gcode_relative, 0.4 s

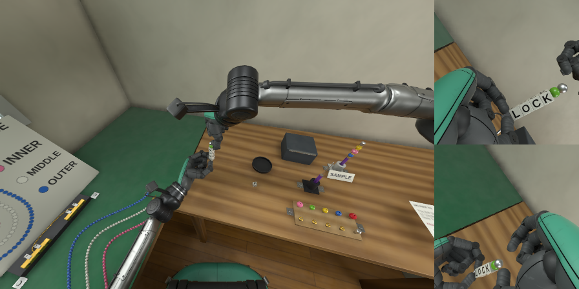R 453 14 978, -2 6 -100, 96 27 0, 13, tips 17 27 106, 17 67 108, 6 43 74, -10 40 66, -21 39 60. L 452 12 892, 26 -95 19, -97 -26 0, 0, tips 18 -37 106, 19 -56 108, 7 -44 67, -10 -42 59, -22 -41 54. Base. Head 0 38. Camera 147 0 1281, 69 0 -72, 0 -100 0

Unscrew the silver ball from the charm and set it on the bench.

T1 G91 G1 X-0.1 Y1.2 Z-8.0 A-0.6 B1.2 C-24.0 S13.3
